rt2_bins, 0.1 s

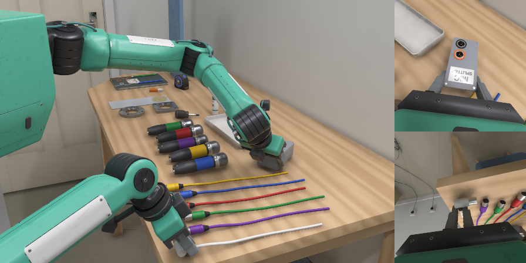R 571 90 27, 31 39 -87, -78 63 1, 12. L 571 517 29, 4 66 -75, 100 -6 0, 64. Camera 893 -409 535, -48 78 -40, 85 52 0

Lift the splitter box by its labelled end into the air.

0 127 128 140 128 128 128 254 127 124 139 127 129 130 130
